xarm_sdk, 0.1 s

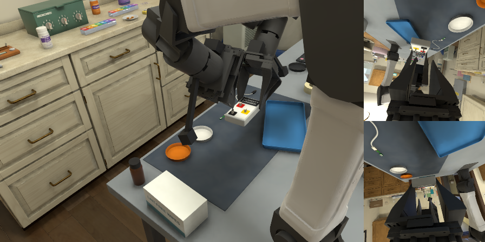R 292 20 91, -2 71 -71, -100 -1 1, 49. L 311 112 137, -6 -76 -65, 100 -4 -5, 36. Camera 48 559 464, 53 -62 -58, -79 -60 -9
right.set_servo_cartesian([292.2, 19.6, 91.1, 179.0, 45.1, -90.1])
right.set_gripper_position(560)
left.set_servo_cartesian([311.2, 112.3, 136.8, -175.6, 49.4, 91.2])
left.set_gripper_position(404)

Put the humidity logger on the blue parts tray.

right.set_servo_cartesian([280.4, 5.8, 86.5, 177.8, 45.1, -87.5])
right.set_gripper_position(446)
left.set_servo_cartesian([313.6, 143.5, 148.4, -174.1, 48.1, 94.7])
left.set_gripper_position(703)
